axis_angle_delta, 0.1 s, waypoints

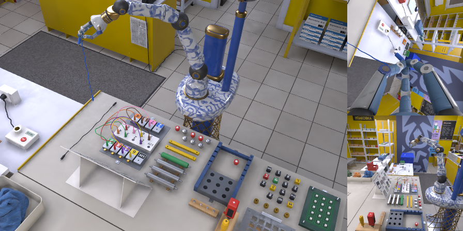R 458 -489 1422, 52 -64 -57, -10 -70 70, 0, tips 0 -4 147, 7 4 148, -6 5 149. Base. Camera 1518 589 2382, -62 -31 -72, -49 87 4

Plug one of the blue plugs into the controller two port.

position: 0.0 0.0 0.0; gripper: 0.6; thumb: 0.0 1.3 -0.8; index: -1.7 -1.0 -1.1; middle: 1.8 -1.2 -1.2
base: 0.0 0.1 0.0
